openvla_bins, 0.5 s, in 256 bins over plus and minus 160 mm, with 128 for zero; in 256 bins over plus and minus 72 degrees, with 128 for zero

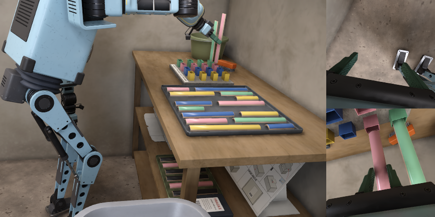R 280 -347 1588, 75 53 40, -19 -41 89, 31. L -565 134 1899, -7 92 39, 61 35 -71, 110. Base. Camera 1287, 7 -92 -39

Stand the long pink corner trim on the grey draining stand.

126 159 141 127 129 128 2 128 128 128 128 128 128 255 128 128 128
